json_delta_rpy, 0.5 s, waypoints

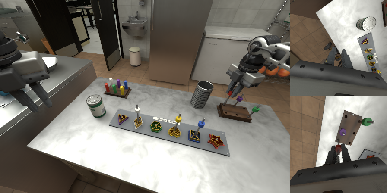R 541 -367 105, 0 0 -100, -95 -30 0, 18. L 315 285 233, 0 0 -100, 59 -81 0, 20. Base. Head 3 43. Camera 123 4 453, 73 4 -68, 5 -100 0

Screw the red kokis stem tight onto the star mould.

{"right": {"position": {"x": -68.2, "y": 38.0, "z": 59.5}, "rotation": {"roll": -0.1, "pitch": -0.2, "yaw": 26.5}, "grip": 0.00}}
